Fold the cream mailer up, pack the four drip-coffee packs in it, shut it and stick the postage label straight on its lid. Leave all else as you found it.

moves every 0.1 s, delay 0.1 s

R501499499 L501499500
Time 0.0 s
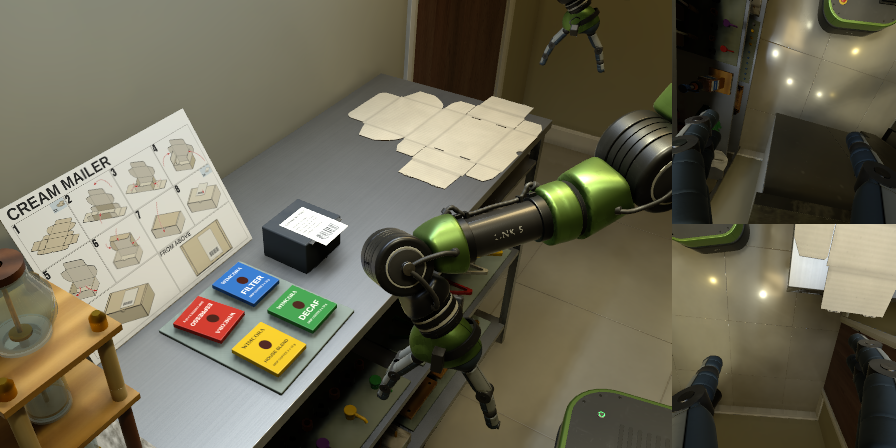C537 R652693683500600500408500539126t500425646i512574647m488574647e668610615 L531692401500600500592500461126t500575645i512426647m488426647e595617433

R489505495505503503500 L491502510498498506500
R469514489511507507500 L475505527496494516500
R453520480517512512500 L463507544495489524500
R445520474519515514500 L460504554496486528500
R446516468518517516500 L465500560498483528500
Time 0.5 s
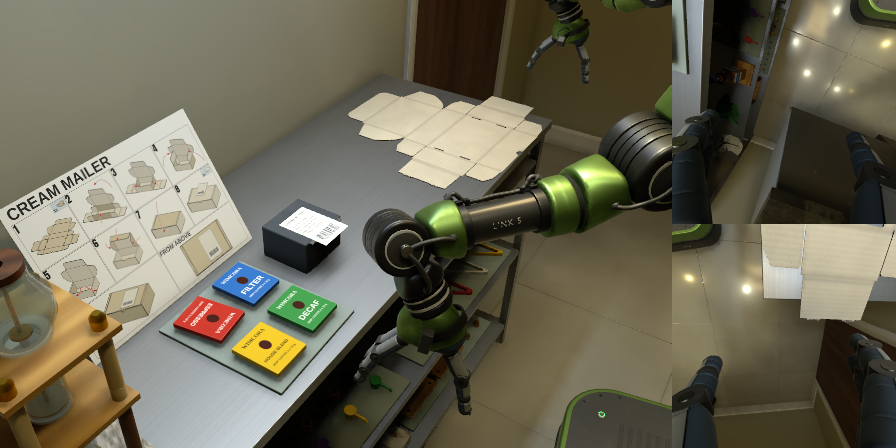C537 R640698680492599514413486547126t500425646i512574647m488574647e667615608 L521694411481598494594516469126t500575645i512426647m488426647e597620438

R448512463516518517500 L472496564501481527500
R453507457513519519500 L480493567505479525500
R458503453511520520500 L489491569508478523500
R463499448508521520500 L499489570510477520500
R468495445506522520500 L508488570513476516500
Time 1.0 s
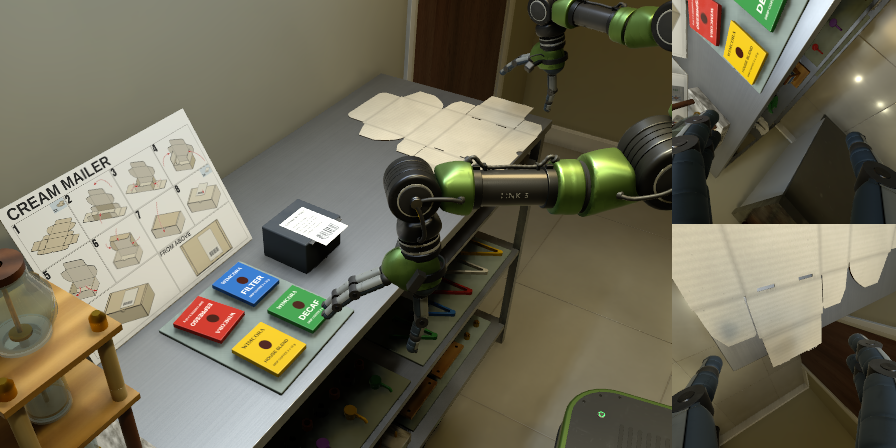C537 R618702663475588541437454562126t500425646i512574647m488574647e671629585 L510692440449585486586552499126t500575645i512426647m488426647e608628449

R474491441503522520500 L517488569515476513500
R479488439500521521500 L524489567517477510500
R485486437497521520500 L531489564517478506500
R490483436494520519500 L536489561518479503500
R495481436492519518500 L541489558518479499500
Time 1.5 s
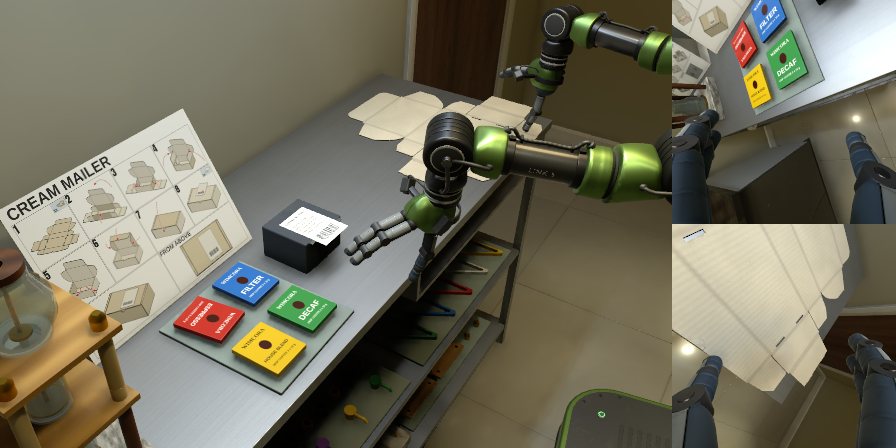C537 R607697637467578553477439576126t500425646i512574647m488574647e683636563 L518687470441579484569560540126t500575645i512426647m488426647e623633456

R499480436490519517500 L545490555518480497500
R504479437488518515500 L549490552518482495500
R507477438486517514500 L552490548518483493500
R510475439484515513500 L554489545517484491500
R512474440483514512500 L556489543516485489500
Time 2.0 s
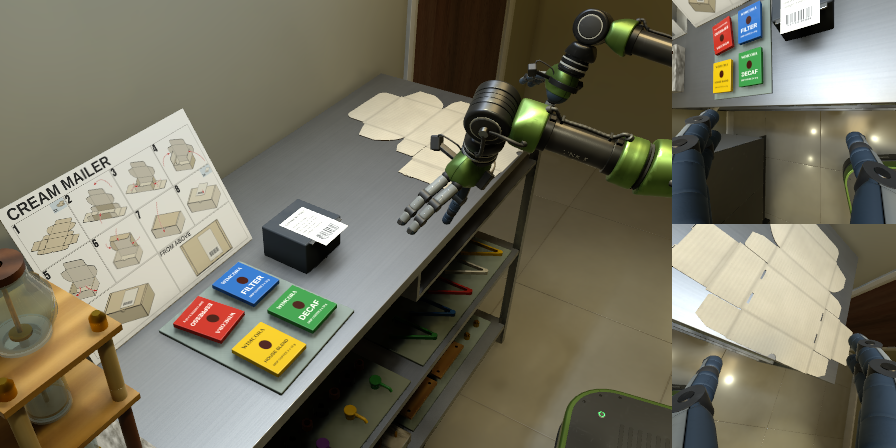C537 R607688608463578550514452587126t500425646i512574647m488574647e700637548 L539682495450586490555541573126t500575645i512426647m488426647e636636456

R514473441482513511500 L557488540516486488500
R516472442482512510500 L558487538515487487500
R517470443481511508500 L559485535515488485500
R519469444480510507500 L560483533514489484500
R516475457484508505500 L548486524511492487500
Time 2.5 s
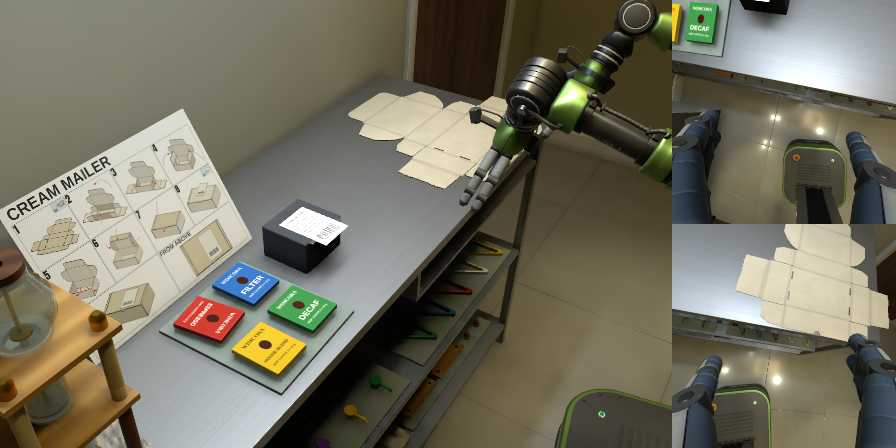C537 R613675582459584535538481591126t500425646i512574647m488574647e718633540 L565677513469595502543512589126t500575645i512426647m488426647e647637453

R510486476 L528492513
hold
R500499499499500500500 L502500501
R499500500
R500500500
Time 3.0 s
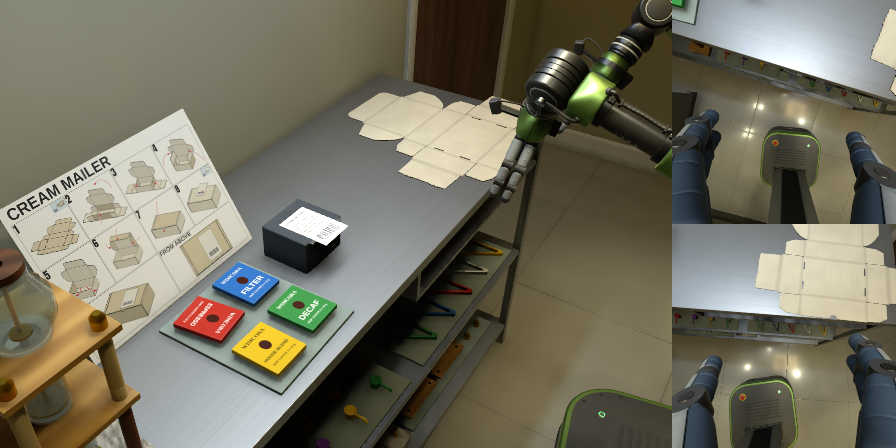C537 R616671573458586527543492590126t500425646i512574647m488574647e725631539 L575674518477597507539502592126t500575645i512426647m488426647e652637451

hold
hold
hold
R503499499 L502499498
hold
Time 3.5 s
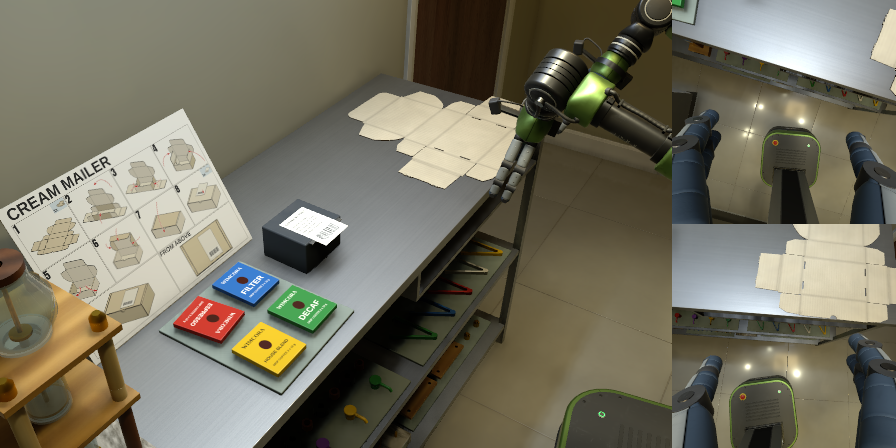C537 R616671573458587527543492590126t500425646i512574647m488574647e725631539 L575674518477597507539502592126t500575645i512426647m488426647e652637451

hold
hold
L501499500 B501499500
B505495497
B513486492
B521477487
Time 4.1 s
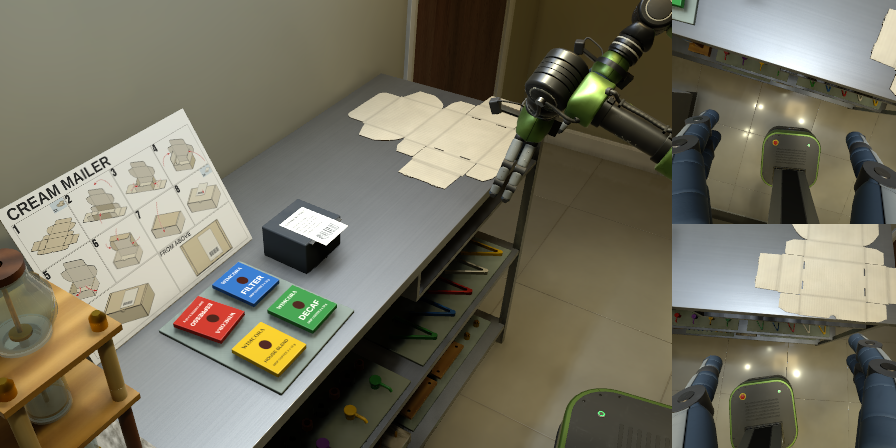C537 R617670574458586528543492590126t500425646i512574647m488574647e725631539 L575674518477597508539502592126t500575645i512426647m488426647e651637451

B529468482
R498503507 B535461478
B539455476
B542453474
B543452473
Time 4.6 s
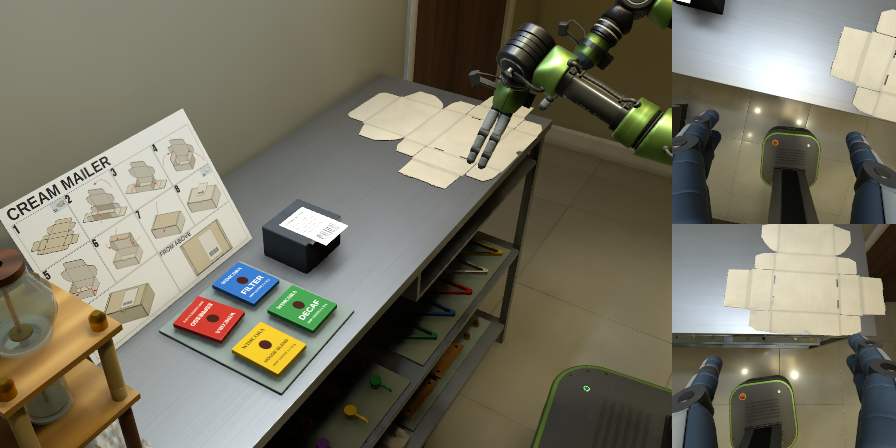C537 R615671602460587530549492587126t500425646i512574647m488574647e721631559 L570674549478597509545502589126t500575645i512426647m488426647e641637477

B542453474
B539456476
B535461478
B529467481
B522474486
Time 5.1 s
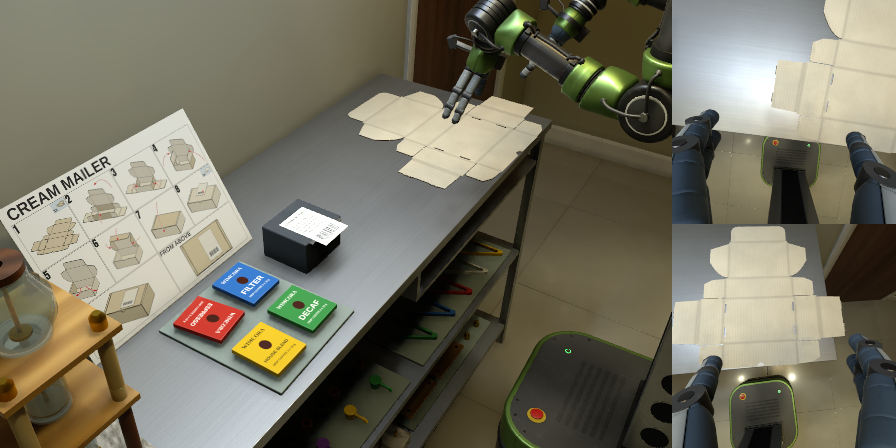C537 R615671640463587534557492582126t500425646i512574647m488574647e718631588 L565674592479597511554502584126t500575645i512426647m488426647e630637513

B515484491
B507493496
hold
hold
hold
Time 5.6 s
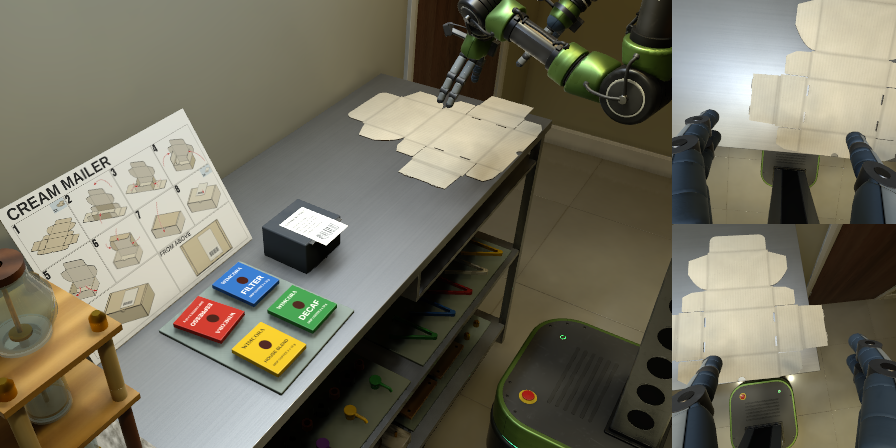C537 R617671652464587535560492580126t500425646i512574647m488574647e718630597 L565674606479597511556502583126t500575645i512426647m488426647e628637524

hold
hold
hold
hold
hold
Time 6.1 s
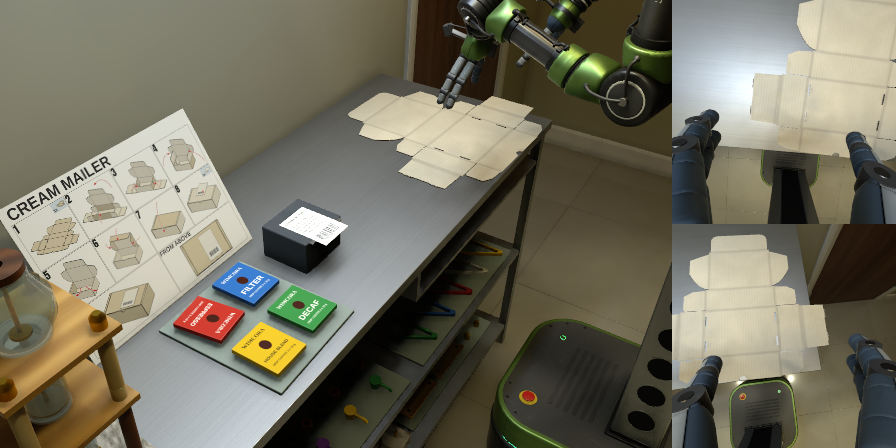C537 R616671652464587535560492580126t500425646i512574647m488574647e717631597 L565674605479597512556502583126t500575645i512426647m488426647e627637525

hold
hold
R501503499e500504500 L501503499e500504500
R500510500e500511500 L500510500e500510500
R501519500e500518500 L501519500e500518500
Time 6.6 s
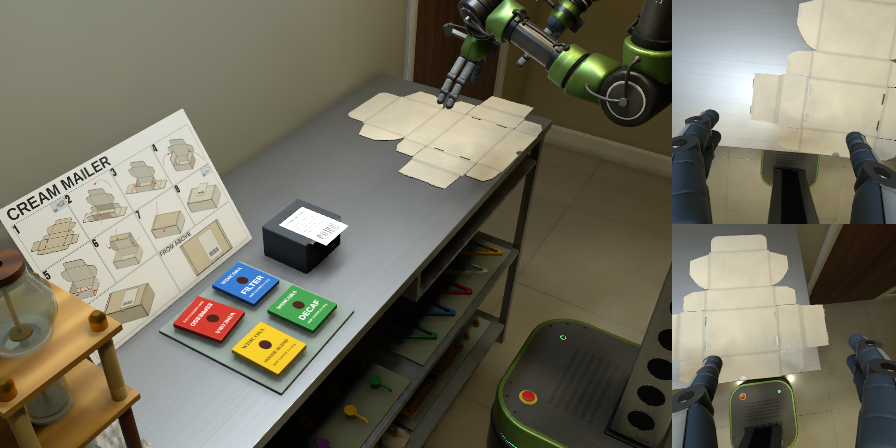C537 R616671652464587535560492580126t500425646i512574647m488574647e717631597 L565674605479597512556502583126t500575645i512426647m488426647e627638525

R500526500e500523500 L501526500e500523500
R501531499e500525500 L501531499e501525499
R501529499e500525500 L501529499e500526500
R501526499e500525500 L500527499e500526500
R501523500e500526500 L500523500e500525500
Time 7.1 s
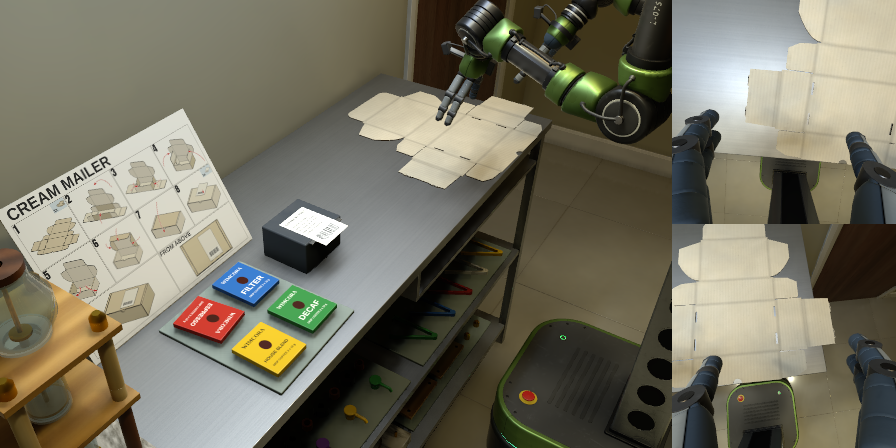C537 R616682652464587535560492580126t500425646i512574647m488574647e717640597 L565686605479597512556502583126t500575645i512426647m488426647e627647524

R501524500e500525500 L501524500e500525500
R500524500e500525500 L501524500e500525500
R500524499e500525500 L501524499e500525500
R500520499e500525500 L500520499e499525501
R501513499e499520500 L500512499e499520501
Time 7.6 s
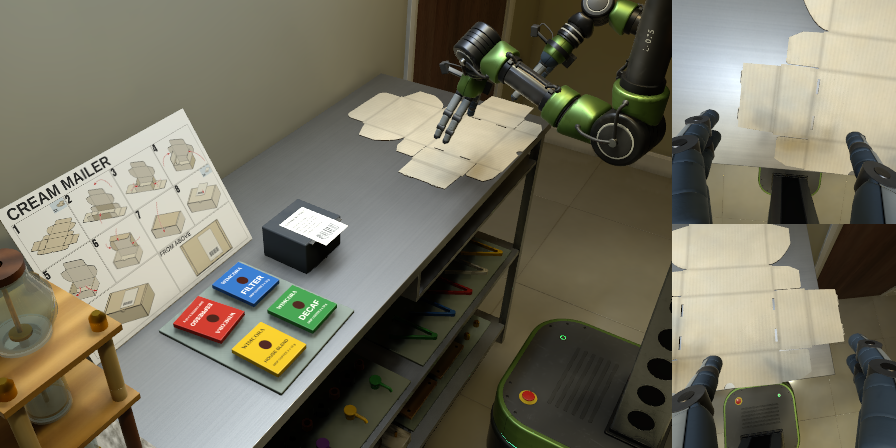C537 R616693652464587535560492580126t500425646i512574647m488574647e717652597 L565697605479597512556502583126t500575645i512426647m488426647e627658524

hold
hold
hold
hold
R499501501499500499500 L501501501
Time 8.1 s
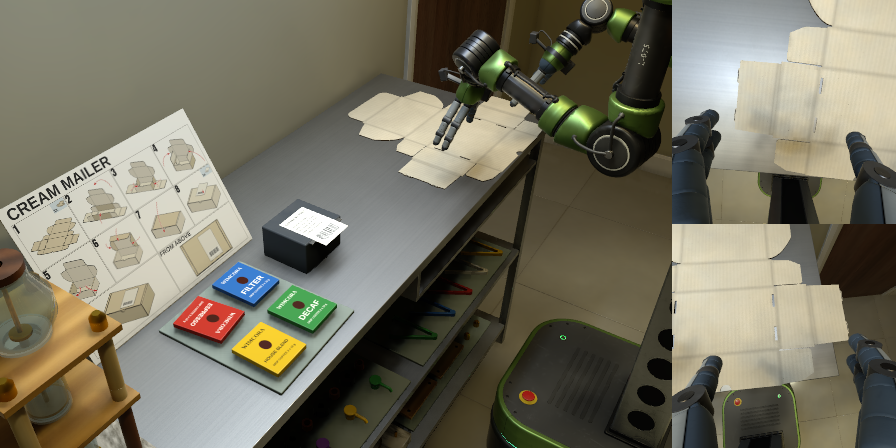C537 R616697652464587535560492580126t500425646i512574647m488574647e717657597 L565700605479597512556502583126t500575645i512426647m488426647e627663525

R490509508495500496500 L498508506499501497500
R479519516490500492500 L494516513498501494500
R470525523486500488500 L490521518498501492500
R467527525484500487500 L489523520498501491500
R467527525484500487500 L490523520498502491500
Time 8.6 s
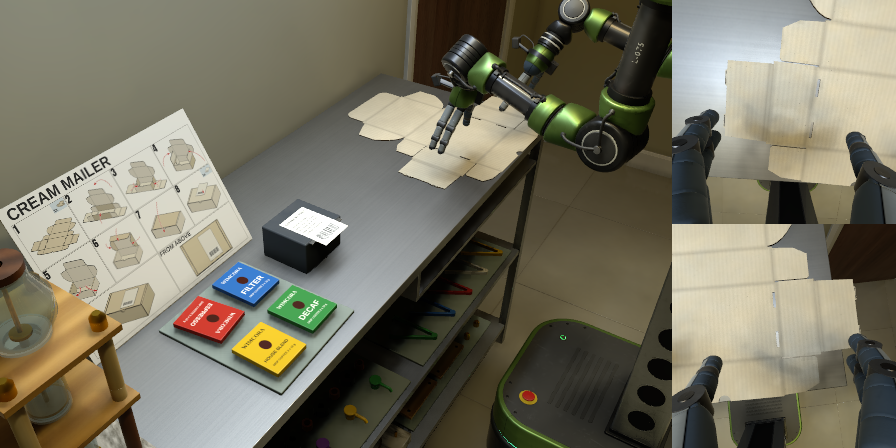C537 R609703657473593524559496581126t500425646i512574647m488574647e705661604 L563705610486598510557500582126t500575645i512426647m488426647e623663529

R469527524484500487500 L491523520498502492500
R469526524484499487500 L492522519498502492500
R472525523485500488500 L492522518498501492500
R480523516490500492500 L494521512
R491521507 L497520505
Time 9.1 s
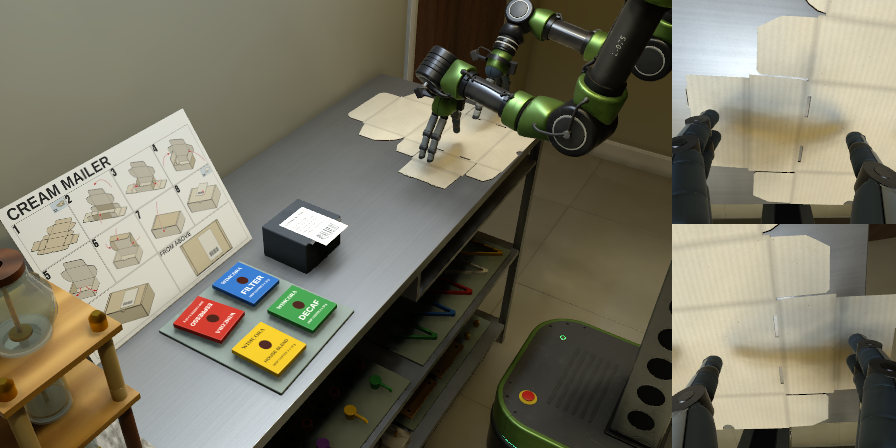C537 R596716668493600500559504581126t500425646i512574647m488574647e679663625 L559716619499600506559495581126t500575645i512426647m488426647e612661539

R498517500 L501517500
R502513498 L502513498
R502508498 L502508498
hold
hold
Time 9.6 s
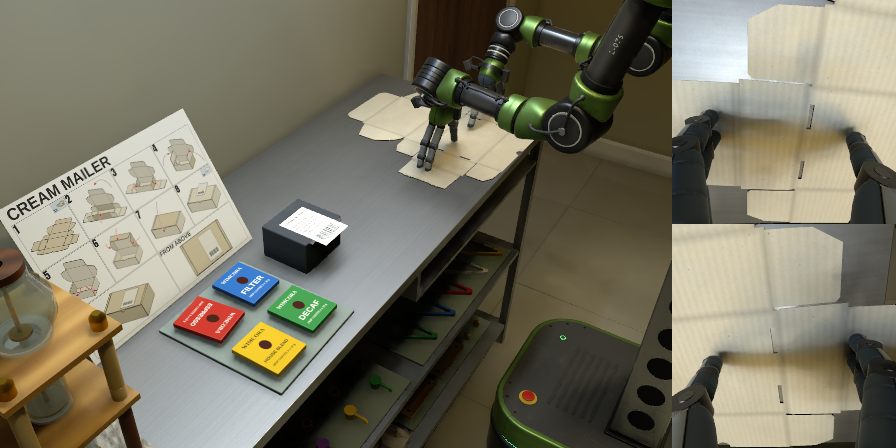C537 R594722669494600498559505581126t500425646i512574647m488574647e674662629 L559722619500600506559495581126t500575645i512426647m488426646e610661541

hold
R499501490 L499502490
R497501481499499501500 L498502479
R496501473499498501500 L498502471501499499500
R495501471m500498501 L498502468
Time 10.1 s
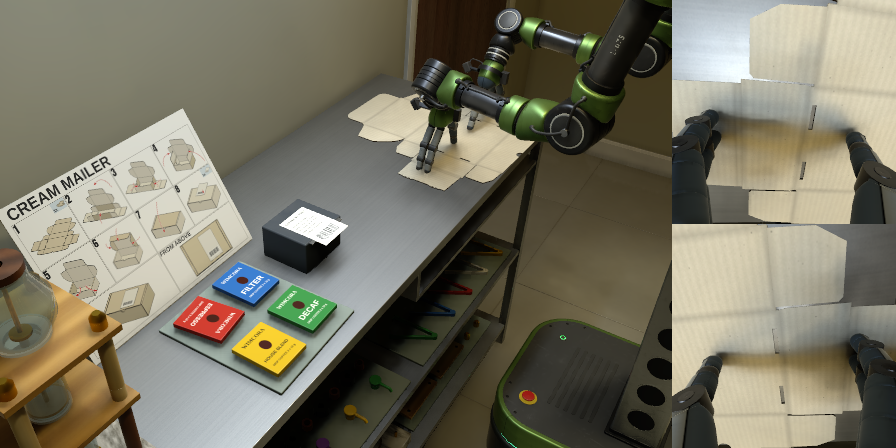C537 R594722665495600498558504581126t500425646i512575646m488576646e675662628 L558722616499600506559496581126t500575645i512426647m488426647e611661540

R495501470m500497501 L498502468501498499500
R495501470499499500500i500498501 L498502468
R496501471499498500500m500496502 L498502469
R496500473i500497501 L499502470500499499500
R498500481m500495502 L499502479
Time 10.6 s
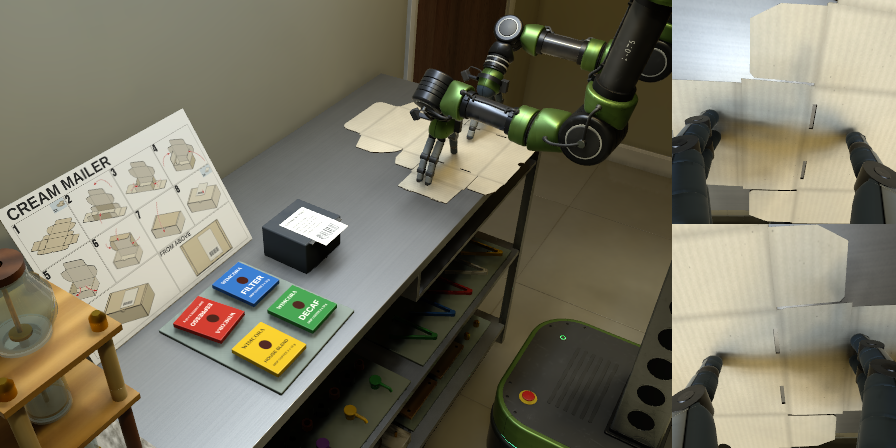C537 R591722653495600498556504583126t500425646i512575646m488576646e677663624 L557722603499600506557496582126t500575645i512426647m488426646e616663534

R499501489i500497501 L500502488
R500501496m500495502 L500501495501499499500
L501501498
Rm500495502
R503499497500500502500
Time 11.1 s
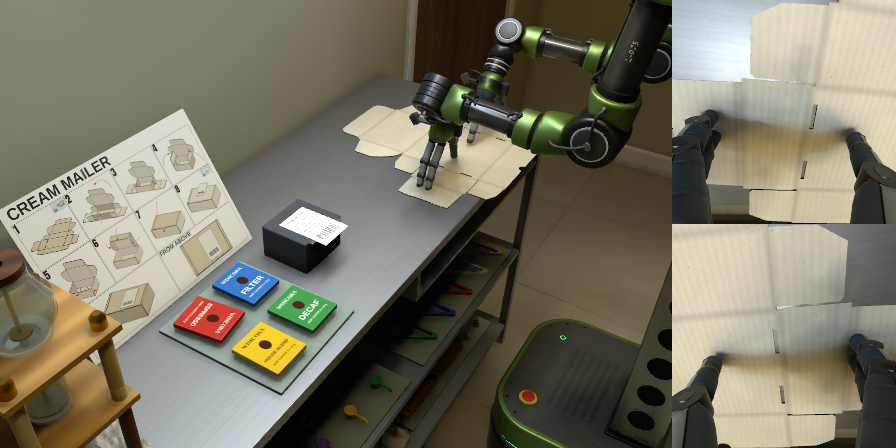C537 R591722649495600498556504583126t500425646i512574646m488575646e678663623 L556722599500600505556496582126t500575645i512426647m488426646e617663532

R513491491503500505500m500494502 L501503498500500501500
R526483482506501508500 L501504498499500502500
R540483473511501511500i500500501m500498501 L502505498498500503500
R548489467514502514500i500501500m500502499 L502505499498500503500
R553496465516502515500m500504499 L502505499497500503500m500501501
